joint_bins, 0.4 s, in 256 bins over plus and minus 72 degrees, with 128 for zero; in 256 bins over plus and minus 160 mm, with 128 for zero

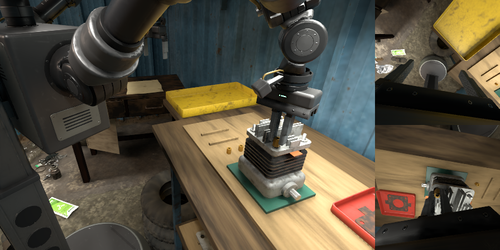R joints 11 129 -27 117 -60 28 -59, 287 -598 1033, 1 0 -100, 16 99 0, 13. L joints 127 0 -114 76 -77 42 163, 551 48 1102, 0 0 -100, 0 -100 0, 110. Torso joints 682. Camera -173 -690 1297, 70 53 -48, 61 -79 0

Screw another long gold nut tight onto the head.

130 124 131 127 122 127 209 0 128 128 128 128 128 128 128 255 128
